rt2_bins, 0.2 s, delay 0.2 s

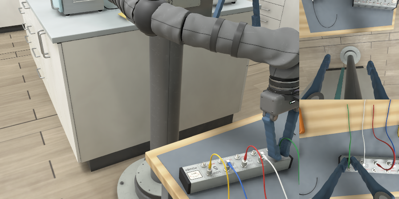R 731 -87 56, 17 1 -99, 5 -100 0, 10. L 416 2 262, 0 0 -100, -24 -97 0, 124. Camera 1103 -607 546, -77 37 -52, 43 90 -1

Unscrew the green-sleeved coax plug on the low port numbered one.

0 128 128 128 128 128 186 254 128 128 128 128 128 128 0
